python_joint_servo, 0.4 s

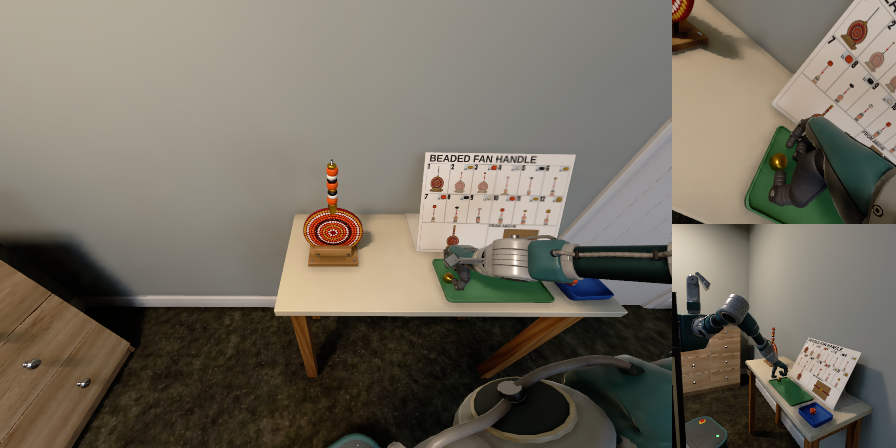R joints 33 115 -73 123 36 -27 81, 331 -482 24, 0 1 -100, 90 -43 -1, 22, tips 17 21 106, 17 73 108, 6 44 74, -10 40 66, -22 39 59. Torso joints 526. Base. Head -25 42. Camera 126 -40 555, 67 -31 -67, -42 -91 0
arm.servo_j([0.573, 2.012, -1.275, 2.154, 0.634, -0.470, 1.422])
arm.gripper.move(0.022)
arm.move_thumb(0.017, 0.021, 0.106)
arm.move_index(0.017, 0.073, 0.108)
arm.move_middle(0.006, 0.044, 0.074)
arm.move_ring(-0.010, 0.040, 0.066)
arm.move_little(-0.022, 0.039, 0.059)
torso.move(0.526)
base.move(0.000, 0.000, 0.000)
head.move(-0.437, 0.732)

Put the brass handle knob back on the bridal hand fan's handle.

arm.servo_j([0.606, 1.967, -1.341, 2.121, 0.556, -0.466, 1.465])
arm.move_index(0.016, 0.072, 0.108)
arm.move_ring(-0.010, 0.039, 0.066)
arm.move_little(-0.021, 0.039, 0.059)
head.move(-0.435, 0.733)
